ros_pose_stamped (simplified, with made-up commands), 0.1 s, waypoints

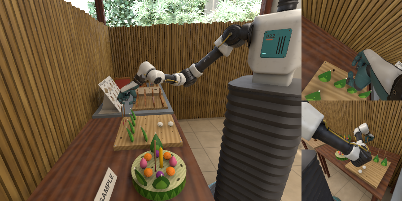R 479 -535 202, 8 -4 -100, 74 -67 9, 9, tips 17 30 107, 18 64 108, 6 43 74, -9 41 66, -21 39 59. Base. Camera 888 131 493, -62 -71 -33, -74 67 -4
pose: {position: {x: 0.4787, y: -0.5350, z: 0.2024}, orientation: {x: 0.913, y: 0.405, z: 0.030, w: 0.035}}
gripper: {position: 0.0091}
thumb: {thumb_x: 0.0173, thumb_y: 0.0297, thumb_z: 0.1067}
index: {index_x: 0.0179, index_y: 0.0645, index_z: 0.1080}
middle: {middle_x: 0.0065, middle_y: 0.0432, middle_z: 0.0739}
ring: {ring_x: -0.0095, ring_y: 0.0406, ring_z: 0.0657}
little: {little_x: -0.0210, little_y: 0.0393, little_z: 0.0593}
base: {forward: 0.0000, left: 0.0000, turn_left: 0.000}

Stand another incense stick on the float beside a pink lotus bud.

pose: {position: {x: 0.4552, y: -0.6352, z: 0.1824}, orientation: {x: 0.955, y: 0.294, z: 0.020, w: 0.041}}
gripper: {position: 0.0093}
thumb: {thumb_x: 0.0173, thumb_y: 0.0302, thumb_z: 0.1068}
index: {index_x: 0.0170, index_y: 0.0638, index_z: 0.1080}
middle: {middle_x: 0.0064, middle_y: 0.0435, middle_z: 0.0732}
ring: {ring_x: -0.0095, ring_y: 0.0406, ring_z: 0.0654}
little: {little_x: -0.0212, little_y: 0.0392, little_z: 0.0592}
base: {forward: -0.0003, left: -0.0006, turn_left: 0.001}
